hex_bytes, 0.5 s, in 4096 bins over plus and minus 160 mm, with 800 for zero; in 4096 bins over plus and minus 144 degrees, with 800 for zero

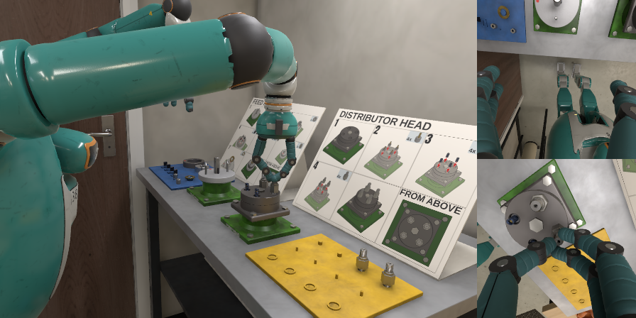R 85 223 772, -1 100 2, 100 1 0, 0, tips 0 -9 145, 12 10 147, -12 0 143. L -155 81 942, 0 100 0, 49 0 -87, 126, tips 0 75 145, 12 -74 147, -12 -74 147. Base. Camera 355, 1 23 97, 100 -2 0

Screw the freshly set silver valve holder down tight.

8387D08087FF7FFB81FFA800800800800800800800800800800800800800800800000800800800800800800800800800800800800
